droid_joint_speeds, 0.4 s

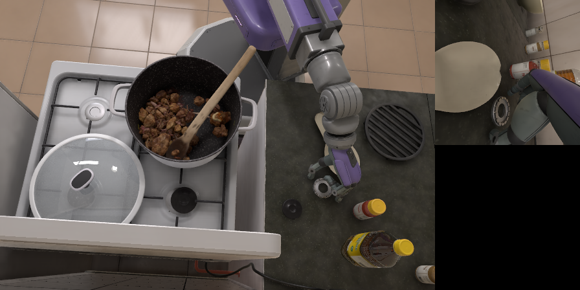R joints -79 93 24 -1 -47 -43, 183 631 14, 46 18 -87, -37 93 -1, 42, tips 15 6 122, 15 89 122, 6 36 87, -9 31 79, -18 32 70. Torso joints 442. Camera 546 645 825, -20 -25 -95, -90 44 7

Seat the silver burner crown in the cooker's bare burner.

[0.00, 0.00, 0.000, 0.00, 0.00, 0.00, 0.67, -0.001, 0.006, 0.000, 0.000, -0.030, 0.003, 0.000, 0.000, 0.000, 0.000, 0.000, 0.000, 0.000, 0.000, 0.000, 0.000]
